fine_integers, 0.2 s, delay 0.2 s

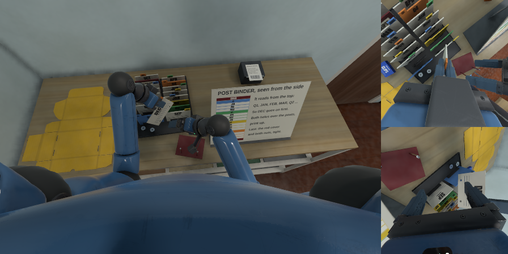R 385 38 171, 30 56 -77, 3 80 60, 94. L 474 124 225, 26 -37 -89, -67 -74 11, 7. Base. Head 0 66. Camera 90 0 845, 41 0 -91, 0 -100 0
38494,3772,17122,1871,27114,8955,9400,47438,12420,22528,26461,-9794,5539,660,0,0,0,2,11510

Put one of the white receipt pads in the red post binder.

39721,4928,18085,-260,25380,9834,9400,43821,9578,19871,23007,-3806,4128,25,-3,-1,-2,2,11509
